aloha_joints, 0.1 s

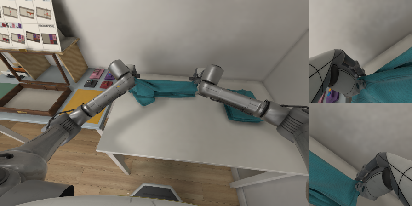R joints 51 45 -63 96 19 -62 72, 762 -189 125, 20 0 -98, 98 1 20, 0, tips 19 51 131, 26 61 136, 5 58 135, -11 54 132. L joints 36 32 -36 96 12 -70 48, 754 212 125, 21 0 -98, -98 -1 -21, 0, tips 18 -49 132, 27 -64 136, 8 -64 137, -11 -56 132. Torso joints 746. Base. Head 6 50. Camera 133 8 660, 63 7 -77, 10 -99 0
[0.631, 0.554, -0.620, 1.676, 0.217, -1.219, 0.840, 0.00, 0.018, -0.049, 0.132, 0.027, -0.064, 0.136, 0.008, -0.064, 0.137, -0.011, -0.056, 0.132, 0.887, 0.783, -1.096, 1.675, 0.339, -1.080, 1.249, 0.00, 0.019, 0.051, 0.131, 0.026, 0.061, 0.136, 0.005, 0.058, 0.135, -0.011, 0.054, 0.132, 0.746, 0.000, 0.000, 0.000, 0.104, 0.881]

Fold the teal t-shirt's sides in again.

[0.581, 0.555, -0.624, 1.713, 0.162, -1.198, 0.859, 0.00, 0.023, -0.084, 0.111, 0.021, -0.038, 0.123, 0.006, -0.049, 0.129, -0.011, -0.057, 0.131, 0.838, 0.787, -1.093, 1.709, 0.265, -1.075, 1.285, 0.00, 0.023, 0.081, 0.113, 0.020, 0.036, 0.124, 0.005, 0.047, 0.129, -0.011, 0.054, 0.132, 0.746, 0.000, 0.000, 0.000, 0.104, 0.881]
